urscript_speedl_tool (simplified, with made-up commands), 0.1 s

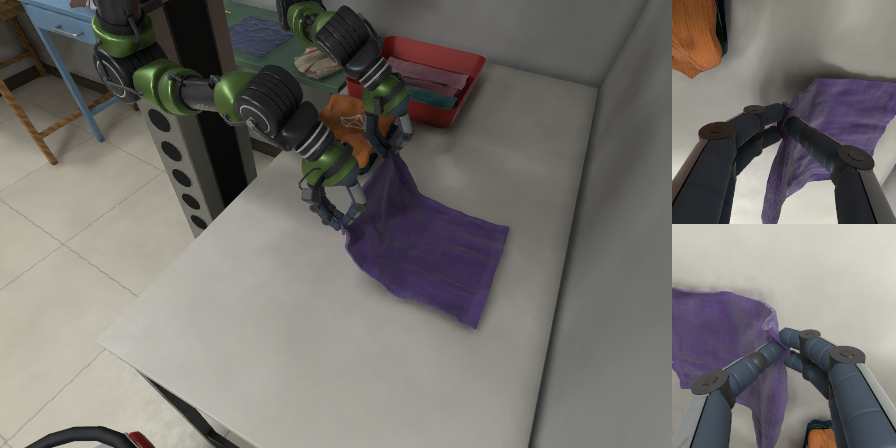R 10 520 462, 16 98 -8, -94 18 28, 0, tips 0 -10 145, 12 4 147, -12 5 147. L 113 519 655, 17 98 -8, 88 -19 -43, 0, tips 0 9 146, 12 -7 148, -12 -8 147. Base. Camera 659, 0 76 65, 100 0 0

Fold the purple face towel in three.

right: speedl(in_tool([-0.006, 0.049, 0.022, -0.13, 0.00, -0.01]), a=5)
right: rq_move(255)
right: set_thumb([0.000, 0.000, 0.000])
right: set_index([0.000, 0.000, 0.000])
right: set_middle([0.000, 0.000, 0.000])
left: speedl(in_tool([0.001, -0.050, 0.025, 0.15, 0.02, 0.00]), a=5)
left: rq_move(255)
left: set_thumb([0.000, 0.000, 0.000])
left: set_index([0.000, 0.000, 0.000])
left: set_middle([0.000, 0.000, 0.000])
set_base([0.000, 0.000, 0.00])
